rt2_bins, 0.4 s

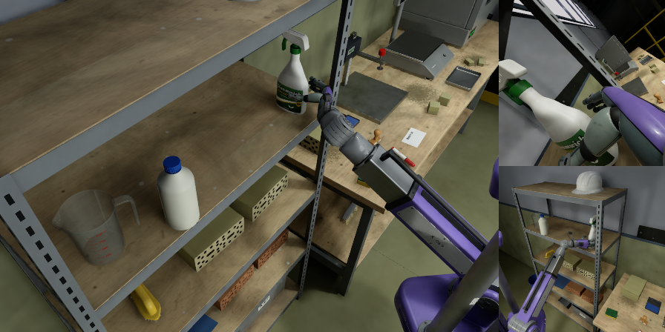R 586 475 566, 71 70 -9, 70 -71 0, 93, tips 15 -10 122, 21 103 119, 4 105 123, -13 105 119, -28 101 99. Camera -466 726 1300, 70 -6 -71, -8 -100 -1

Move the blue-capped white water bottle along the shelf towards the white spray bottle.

0 63 130 130 128 128 128 0 128 128 128 128 128 128 128 128 128 128 128 128 128 128 128
